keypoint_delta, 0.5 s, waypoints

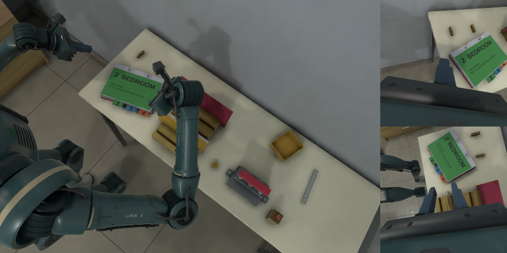R -57 742 351, -43 84 33, 60 -1 80, 34. L -322 832 584, 63 71 32, 46 -1 -89, 0. Base. Camera 1755, 6 94 33, 100 -6 0

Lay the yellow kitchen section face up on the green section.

R560543455502501499502501499 L500500500502500496498500504 B500500500
